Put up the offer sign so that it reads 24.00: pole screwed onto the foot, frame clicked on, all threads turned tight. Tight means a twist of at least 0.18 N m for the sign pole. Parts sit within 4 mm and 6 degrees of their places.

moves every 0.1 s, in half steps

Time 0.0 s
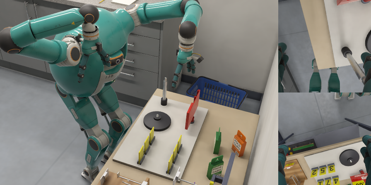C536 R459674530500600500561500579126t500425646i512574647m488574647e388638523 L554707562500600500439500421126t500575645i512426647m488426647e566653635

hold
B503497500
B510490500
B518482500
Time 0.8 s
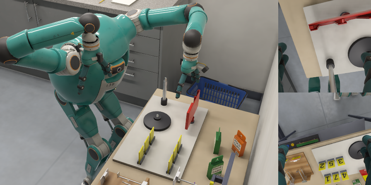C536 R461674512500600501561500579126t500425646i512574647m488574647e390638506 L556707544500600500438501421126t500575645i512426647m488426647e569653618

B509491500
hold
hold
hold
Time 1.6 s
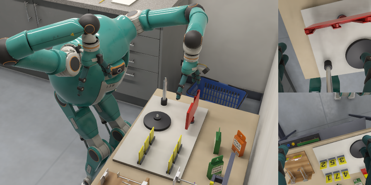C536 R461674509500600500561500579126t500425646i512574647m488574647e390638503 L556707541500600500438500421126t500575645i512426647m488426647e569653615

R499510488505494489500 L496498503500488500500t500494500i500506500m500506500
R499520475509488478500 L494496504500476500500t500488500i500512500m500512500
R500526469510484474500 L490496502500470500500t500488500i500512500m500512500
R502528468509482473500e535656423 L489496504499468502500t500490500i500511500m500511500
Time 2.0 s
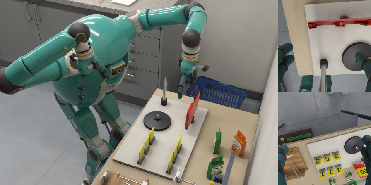C536 R461677505513599506554488583126t500425646i512574647m488574647e391659490 L555706541501600500450500413111t500565646i512437647m488437647e569652615

R501528470507484472500e518632458 L492496507499468502500t500493500i500511500m500511500
R499528470507486472500e502606483 L492494507499468502500t500495500i500511500m500511500
R496526471507484472500e495592496 L491492505500468500500t500495500i500511500m500511500
R501530470507482472500e492586503 L490494506502464501500t500494500i500511500m500511500
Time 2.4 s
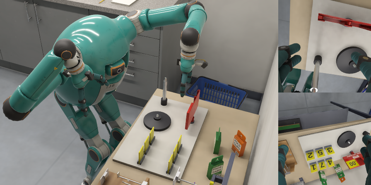C536 R462683498535592515537471588126t500425646i512574647m488574647e393684484 L553704543500600499476499403088t500556646i512451647m488451647e569650616

R522542473505474462500e485590513 L482490509501442503500t500492500i500511500m500511500
R544556482499464455500e476588522 L475488515500416504500t500492500i500511500m500511500
R571556510493460463500e479540516 L472484516500402504500t500491500i500512500m500512500
R593550538488462479500e504494497 L472482516501400503500t500491500i500511500m500511500
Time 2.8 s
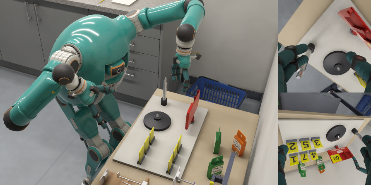C536 R474694497553580527504466594126t500425646i512574647m488574647e389700487 L547702546498600498537499407065t500546646i512465647m488465647e568646619

R607544554485464486500 L474484516503400504500t500491500i500505500m500505500
R611544560485464486500 L474486516502398505500t500491500i500504500m500504500
R610542562485464486500 L472484516502400505500t500489500
R608544561485464486500e592502471 L470484517502400505500t500493499i500508499m500508499e487464518
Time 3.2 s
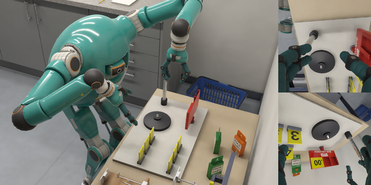C536 R497704510553578532475478594126t500425646i512574647m488574647e399695482 L541698549496600497590502457048t500534646i512470647m488470647e566640622

R605550558485466486500e606532478 L471484515502400505500t500497500i500501500m500501500e483460516
R599558557486468487500 L472486516504400506500t500498500e481464515
R587570551488472488500 L474486516505402507500e483468516
R571576541489476490500 L475486515504410506500e482470514
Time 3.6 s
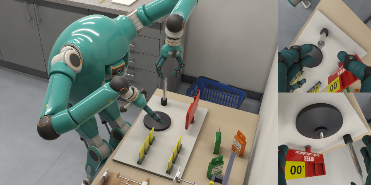C536 R517717522552577537453490587126t500425646i512574647m488574647e421704479 L535695552495600496596506529044t500532646i512471647m488471647e562632626

R549564528492484494500 L481486511503434504500
R529546518495492496500 L488494507503456504500
R514522507 L495496502501478503500
hold
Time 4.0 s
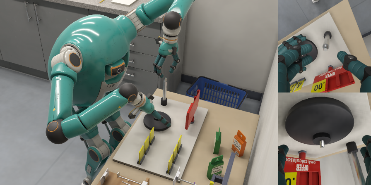C536 R523725525552576538447494585126t500425646i512574647m488574647e427711481 L533693554494600495584508554044t500531646i512471647m488471647e560628627

R500500500500500500500 L500500500
L500500500500500500500
hold
R498502499t500504500i500496500m500496500 L500502500t500495500i500505500m500505500
R498512495t500505500i500495500m500495500 L500512500t500494500i500506500m500506500
R497524492 L502526501t500494500
R498528495t500504500i500496500m500496500 L503546499t500494500i500506500m500506500
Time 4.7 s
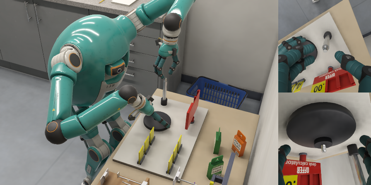C536 R523728524552576538447493585122t500430646i512569647m488569647e426712482 L533696554494600495584508554034t500526646i512475647m488475647e561629627

R499524497t500504500i500496500m500496500 L503562499t500494500i500506500m500506500
R500514500i500496500m500496500 L503564499t500494500i500506500m500506500
R500506500t500503500i500496500m500496500 L502554501t500494500i500506500m500506500
Rt500503500i500496500m500496500 L500536500t500494500i500506500m500506500
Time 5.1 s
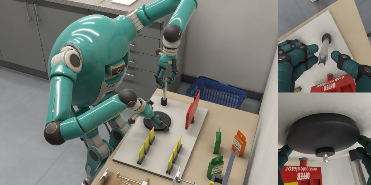C536 R523731524552576538447494585114t500433646i512565647m488564647e425714482 L534707553494600496584508554022t500520646i512481647m488481647e563634625

Rt500498500i500501500m500496500 L500520500t500494500i500506500m500506500
R500500500m500496500 Lt500494500i500506500m500506500
Rm500496500 L500502500t500494500i500506500m500506500
Rm500496500 Lt500499500i500506500m500506500
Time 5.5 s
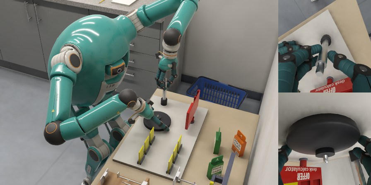C536 R523731524552576538447494585114t500431646i512565647m488559647e425714482 L534711554494600496584508554008t500513646i512488647m488488647e564635624

Rm500496500 Lt500496498i500503498m500503498
Rm500496500 Lt500490495i500507496m500507496
Rm500496500 Lt500483492i500511495m500510495
Rm500496500 Lt500482491i500513494m500511495
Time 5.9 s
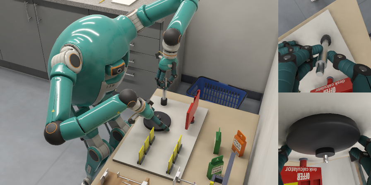C536 R523731524552576538447494585112t500431646i512566647m488554647e425714482 L534711554494600495584508554005t500512645i512489647m488490646e564635624

Rm500496500 L500500500t500484492
Rm500496500
Rm500496500 Lt500485493m500511495
Rm500496500
Rm500496500 L500496500
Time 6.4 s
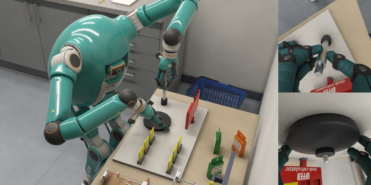C536 R523731524552576538447494585109t500431646i512566647m488549647e425714482 L534712554494600495584508554004t500511645i512489646m488490646e564635624

Rm500496500 L500490500
Rm500496500 L499480497
Rm500495500 L497470492
Rm500495500 L494462480
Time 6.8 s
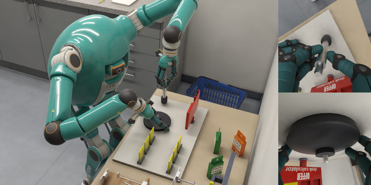C536 R523731524552576538447494585106t500431646i512566647m488544647e425714482 L533708553494600495584508554004t500511645i512489646m488490646e563633624

Rm500495500 L487458458
Rm500495500 L479460437
Rm500495500 L474466421
L474476412
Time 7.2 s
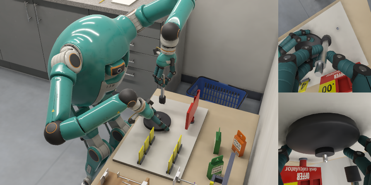C536 R523731524552576538447493585105t500432646i512566647m488542647e425714482 L530699540494600496584507554004t500511645i512489646m488490646e556632614

Rm500495500 L474490412
L477500422
L485504444
L491502464
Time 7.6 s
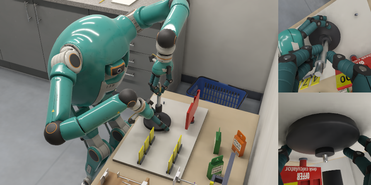C536 R523731524552576538447493585105t500432646i512566647m488541647e425714482 L525698525494600496584507554004t500511645i512489646m488490646e547636599

L496502485
Rm500500499
Rt500511501i500496501m500496499
Rt500518502i500490502m500491499
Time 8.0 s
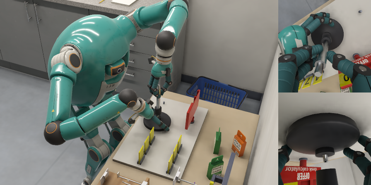C536 R523731524552576538447493585105t500432646i512565647m488542647e425714482 L524699522494600496584507554004t500511645i512489646m488490646e546637597

Rt500523501i500486502m500486498
Ri500486502m500485498
Rt500521501i500484502m500484498 L499502502499500502500
L499506502
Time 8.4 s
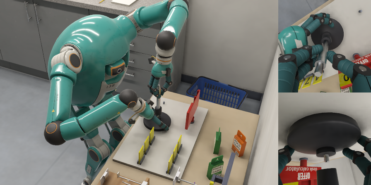C536 R523731523552576539447493585098t500437646i512564647m488540646e425714482 L524699522494600495584508554004t500511645i512489646m488490646e547637598

R499500502498500499500m500486499 L501512503499500502500
L502514501499500502500
L500514500
L500512500e499498502
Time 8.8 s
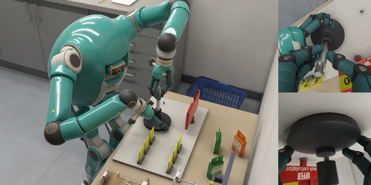C536 R523731523552576539447493585098t500437646i512564647m488539646e425714482 L525701522492600495584509554004t500511645i512489646m488490646e548638598

L499510502
L499512502
hold
hold
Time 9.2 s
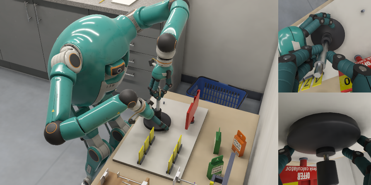C536 R523731523552576539447493585098t500437645i512564647m488539646e425714482 L525702522492600494584510554004t500511645i512489646m488491646e548637598

L499506502
L499500502
L497498501
L497496501
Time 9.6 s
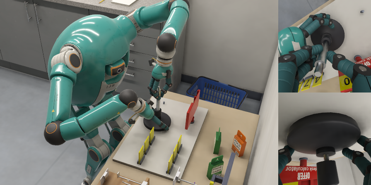C536 R523731523552576539447493585098t500437645i512564647m488539646e425714482 L524701523492600495584509554004t500511645i512489646m488491646e547637598

hold
hold
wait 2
L500502500
L502508501
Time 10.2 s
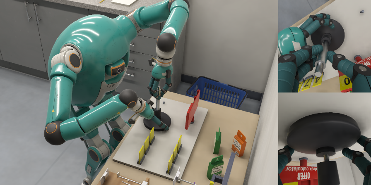C536 R523731523552576539447493585098t500437645i512564647m488539646e425714482 L524701523492600495584509554004t500511645i512489646m488491646e547637598

L500514500
hold
L499502502
hold
hold
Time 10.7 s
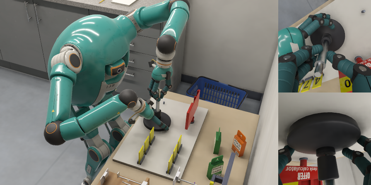C536 R523731523552576539447493585098t500437645i512564647m488539646e425714482 L524703523492600495584509554004t500511645i512489646m488490646e548638598

R499502502 L500500500501524498500
L501500498501550498500
L501500498502580496500
L499500497501604494500
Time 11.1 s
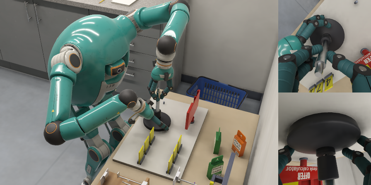C536 R523731523552576539447493585098t500437645i512564647m488539646e425714482 L524703522493600498597508522004t500511645i512489646m488490646e548641596

L499500497499614493500
L498500499498616495500
L497500501498616495500
L497500501496616494500
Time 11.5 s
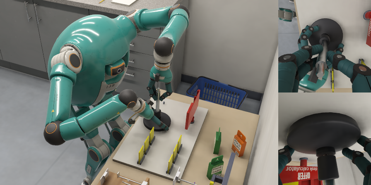C536 R523731523552576539447493585098t500437645i512564647m488539646e425714482 L524703522497600502581503441004t500511645i512489646m488491646e547645592

L498500504495616496500e506508501
L500500504495618497500
L500500504496618498500i500513495m500509497
L500500504498616499500
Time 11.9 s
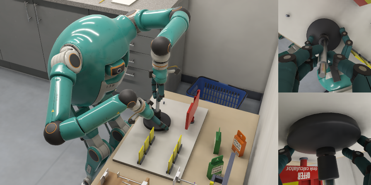C536 R523731523552576539447493585098t500437645i512564647m488539646e425714482 L523703522500600500508500400004t500511645i512490646m488491646e549648592

R499502502 L501502503500616500500
L503500504501616498500
L503500504501616498500e504510500
L505500504500618500500
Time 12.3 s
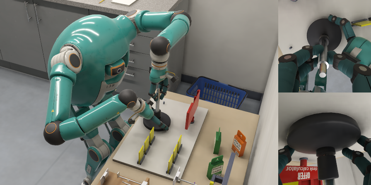C536 R523731523552576539447493585097t500437645i512564647m488539646e424714482 L523703522501600500429500430004t500512646i512490646m488492646e550652591

L505502503500616500500
L505502503500616500500
L505500503500616500500
L506500501498616499500
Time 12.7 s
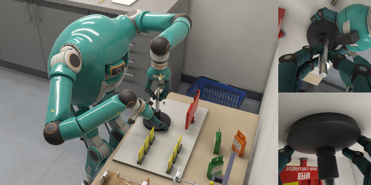C536 R522731523552576539447493585097t500437645i512564647m488539646e424714482 L522703522500600500400500509004t500512646i512491646m488492646e551655591

L506500501498616499500
L506500501501616498500
L506500501501616498500e502506501
L506500501500616500500
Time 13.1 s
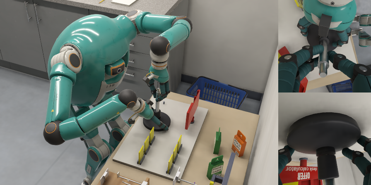C536 R522731523552576539447493585097t500437645i512564647m488539646e424714482 L523703522501600500442500582004t500512646i512491646m488492646e552657590

L507500499500616500500
Rt500522502i500486502 L507500499500608500500t500482492m500507497
L506500501500568500500
L504500500498526499500
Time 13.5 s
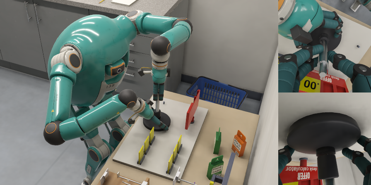C536 R522731523552576539447493585097t500437645i512564647m488539646e425714482 L523703523500600500510500599004t500512646i512490646m488492646e552660590

hold
hold
L505502498500494500500t500487494i500509496m500506498
L504502497500484500500t500496498i500503499m500502499
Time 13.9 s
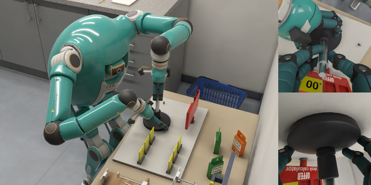C536 R522731523552576539447493585097t500437645i512564647m488539646e425714482 L523703523500600499513501599004t500512646i512490646m488492646e552660590

L503502499500446500500t500501500i500499500m500499500
L502502501500406500500t500502500i500498500m500498500
L500502500500386500500t500503500i500496500m500497500
L500502500500382500500t500504500i500495500m500496500e496484503
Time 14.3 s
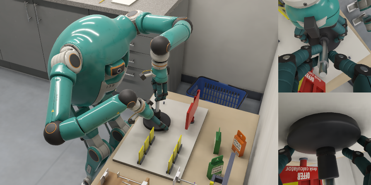C536 R522731523552576539447493585098t500437645i512564647m488539646e425714482 L523703523501600500456500590009t500515646i512488647m488489646e552658590

L498500499500382500500t500504500i500495500m500495500
L498498499500384500500t500502499i500497500
L497498496499386502500m500497500
L499500497499384502500
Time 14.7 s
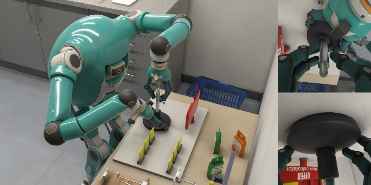C536 R523731523552576539447493585098t500437645i512564647m488539646e425714482 L523703522500600500403500524017t500518645i512483646m488485646e551655591

L501500498500384500500
L501500498500384500500
L498500499500384500500e494480504
L500500500500386500500
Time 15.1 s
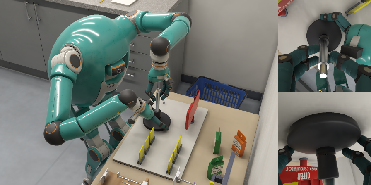C536 R523731523552576539447493585097t500437645i512564647m488539646e425714482 L523704522500600500419500442017t500518645i512483646m488484646e550652591

L500500500500386500500
L502500501500384500500
L502500501500384500500
L500500500500384500500
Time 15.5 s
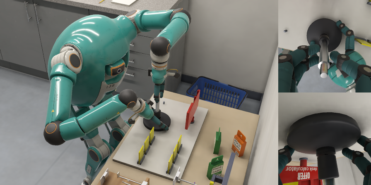C536 R523731523552576539447493585097t500437645i512564647m488539646e425714482 L523704522500600500490500400017t500518645i512483646m488484646e549649592

L500500500500386500500
L500500500500386500500
L502498501500386500500e490476506
L502500501499384502500
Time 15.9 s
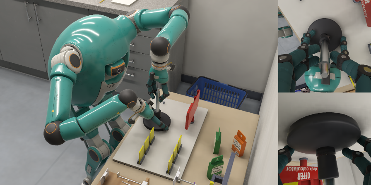C536 R523731523552576539447493585097t500437645i512564647m488539646e425714482 L523703522501600500569499427017t500518645i512483646m488484646e547645593

L499500502500384500500
L499500502502386501500
L500500500500384500500
L500500500500392500500
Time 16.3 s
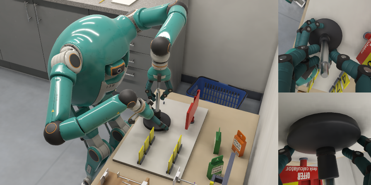C536 R523731523552576539447493585097t500437645i512564647m488539646e425714482 L523704522500600500600500505017t500518645i512483646m488484646e545641594

L499500502500432500500
hold
L502500501500496500500
hold
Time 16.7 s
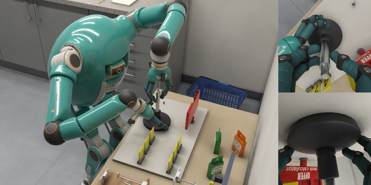C536 R523731523552576539447493585097t500437645i512564647m488539646e425714482 L523704522500600500594500534017t500518645i512483646m488484646e544639594

Lt500497500i500504500m500503500
Lt500496500i500505500m500504500
Lm500504500
Lt500501500i500505500m500504500
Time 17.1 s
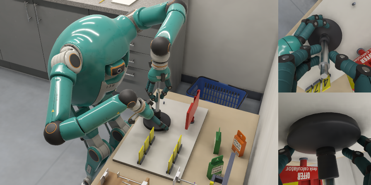C536 R523731523552576539447493585097t500437645i512564647m488539646e425714482 L523703522500600500594500534012t500516645i512487647m488486646e544639594

Li500505500m500504500
Li500505500m500504500
Li500505500m500504500
L500500500i500500499m500505500
Lt500497499i500503498m500502499
Lt500491497i500507497m500506497
Lt500489496i500509496m500507496
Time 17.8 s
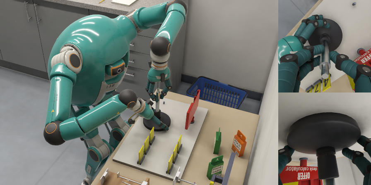C536 R523731523552576539447493585097t500437645i512564647m488539646e425714482 L523704522500600500594500534006t500515645i512492646m488492646e544639594

hold
L500498500500508500500i500508497m500508497
L500498500500548500500
L500500500500592500500
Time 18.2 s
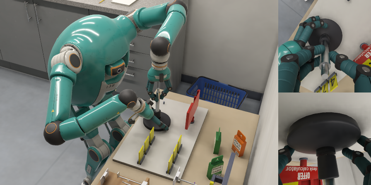C536 R523731523552576539447493585097t500437645i512564647m488539646e425714482 L523704522500600500599500510005t500515645i512493646m488493646e545640594

L500500500500612500500m500507497e510516498
L501498498500616500500
L501500498500618500500
L499500497499618502500t500490496i500508497
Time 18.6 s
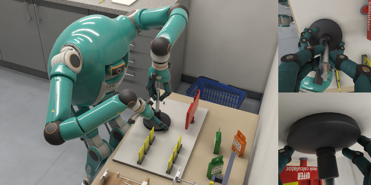C536 R523731523552576539447493585097t500437645i512564647m488539646e425714482 L523704522500600500580500440005t500515645i512493646m488492646e547644593

L499500497499618502500t500488495i500510496m500509496
L498498499498618499500t500487494i500511495m500510495
L498500499498618499500t500487494i500512495m500511495
L496500498500616500500e502510496
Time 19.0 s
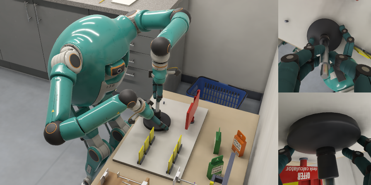C536 R523731523552576539447493585097t500437645i512564647m488539646e425714482 L523704522500600500494500400004t500514644i512493646m488492646e549649592

L496498498500616500500
L498498499498618499500
L497500501499618502500
L497500501500618500500
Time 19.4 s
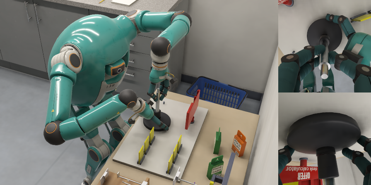C536 R523731523552576539447493585097t500437645i512564647m488539646e424714482 L523704522500600500420500440004t500514644i512493646m488492646e550652591

L497498501500618500500t500489496i500510496m500509496
L497498501500618500500t500488495i500511495m500510495
L497500501500618500500t500487494m500511495
L497500501499618502500t500489495i500510496m500509496
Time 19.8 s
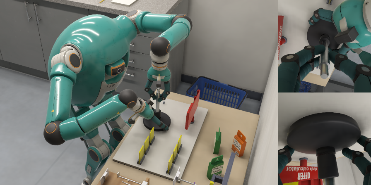C536 R523731523552576539447493585097t500437645i512564647m488539646e424714482 L523704522501600500403501523004t500514645i512493646m488492646e551656590

L499500502500616500500t500488494i500511495m500510495
L499500502500618500500t500487494m500511495e502504501
L499500502500618500500t500489496i500510496m500509496
L499498502500616500500t500491496i500508496m500508496
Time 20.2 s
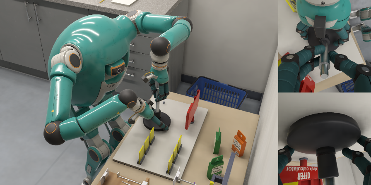C536 R523731523552576539447493585097t500437645i512564647m488539646e424714482 L523704522500600500455501589005t500514645i512493646m488492646e552657590

L499498502500616500500t500492497i500508497m500507497
L500500500500610500500t500491496m500508496
L502500501500570500500t500489495i500510496m500510496
L501500503500524500500t500490496i500508496m500508496
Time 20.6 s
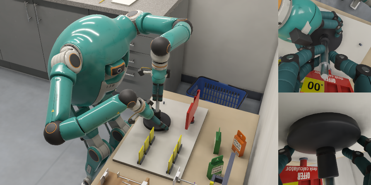C536 R523731523552576539447493585097t500437645i512564647m488539646e424714482 L523704522500600500515500599005t500514645i512493646m488492646e552660590

Rt500523502i500487502 Lt500491497i500508497m500507497
hold
L500498500t500493497i500507497m500506497
L500500500500496500500t500498499i500502499m500502499
L500500500500486500500t500501500i500499500m500499500
